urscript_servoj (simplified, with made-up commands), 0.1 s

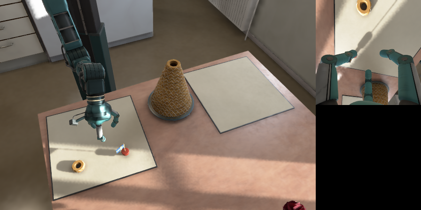R joints -36 34 89 -16 -87 -159, 520 283 139, 0 0 -100, -98 -19 0, 65, tips 0 -41 152, 35 20 153, -35 20 152. Torso joints 782. Base. Camera 1029 549 948, -63 -7 -78, -11 99 0
servoj([-0.6309, 0.5990, 1.5560, -0.2814, -1.5126, -2.7771])
rq_move(143)
set_thumb([0.000, -0.041, 0.152])
set_index([0.035, 0.020, 0.153])
set_middle([-0.035, 0.020, 0.152])
set_torso([0.782])
set_base([0.000, 0.000, 0.0000])

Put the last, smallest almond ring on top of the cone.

servoj([-0.5424, 0.6001, 1.4442, -0.2847, -1.4025, -2.7471])
set_middle([-0.036, 0.020, 0.152])
set_base([0.000, 0.000, 0.0004])
